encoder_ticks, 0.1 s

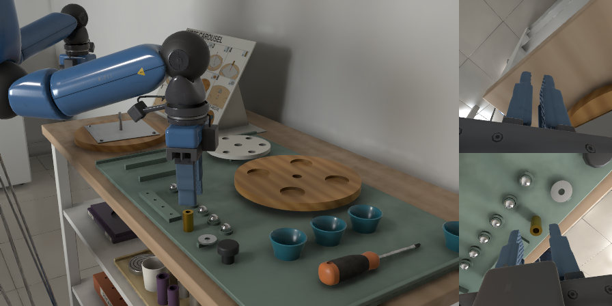R joints 42 -4 112 0 -107 -1, 323 -433 79, 2 -1 -100, -66 -76 -1, 34. L joints 25 -3 110 0 -107 -167, 380 356 72, 0 0 -100, 62 -79 0, 14. Torso joints 818. Base. Camera -38 -1135 429, 50 80 -34, 85 -53 0
2528,2001,3326,2053,826,2036,34,2332,2011,3302,2049,828,150,14,818,0,0,2048

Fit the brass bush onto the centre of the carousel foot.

2522,1995,3315,2050,834,2045,34,2331,2012,3302,2049,828,150,14,818,0,0,2048
